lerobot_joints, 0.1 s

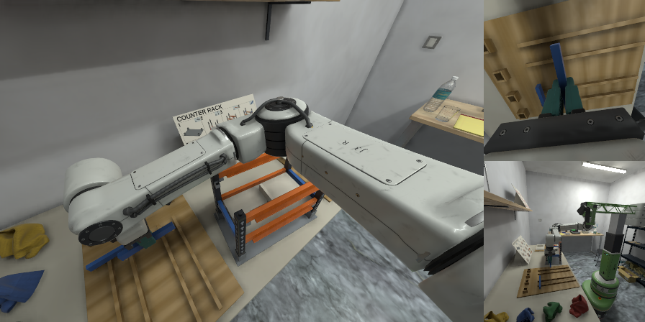R joints 20 84 -100 108 81 -83 -2, 799 234 150, 1 0 -100, -100 -1 -1, 11. Torso joints 488. Base. Head -37 43. Camera 508 145 594, 58 -44 -68, -60 -80 0
{"j1.pos": 19.8, "j2.pos": 83.6, "j3.pos": -99.7, "j4.pos": 107.6, "j5.pos": 80.6, "j6.pos": -82.7, "j7.pos": -1.9, "grip.pos": 12, "t1.pos": 487.6, "forward.pos": 0.0, "left.pos": 0.0, "turn_left.pos": 0.0, "pan.pos": -37.2, "tilt.pos": 43.0}

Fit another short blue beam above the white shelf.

{"j1.pos": 27.4, "j2.pos": 85.9, "j3.pos": -98.0, "j4.pos": 115.7, "j5.pos": 82.8, "j6.pos": -84.7, "j7.pos": -1.9, "grip.pos": 0, "t1.pos": 487.5, "forward.pos": 0.0, "left.pos": -0.1, "turn_left.pos": 0.0, "pan.pos": -37.3, "tilt.pos": 42.8}
